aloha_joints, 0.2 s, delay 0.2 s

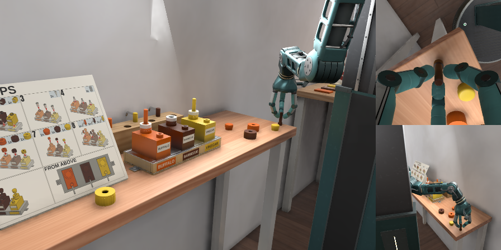R joints 115 10 88 -12 -59 -162, -116 -377 46, 0 0 -100, 65 76 0, 14, tips 0 -15 152, 14 8 152, -13 7 153. Torso joints 813. Base. Camera 854 586 397, -47 -83 -30, -87 48 4
[2.004, 0.173, 1.529, -0.203, -1.036, -2.827, 0.10, 0.000, -0.015, 0.152, 0.014, 0.008, 0.152, -0.013, 0.007, 0.153, 0.813, 0.000, 0.000, 0.000]

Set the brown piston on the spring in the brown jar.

[2.005, 0.173, 1.529, -0.203, -1.036, -2.827, 0.00, 0.000, -0.006, 0.149, 0.003, 0.002, 0.148, -0.001, 0.001, 0.147, 0.813, 0.000, 0.000, 0.000]
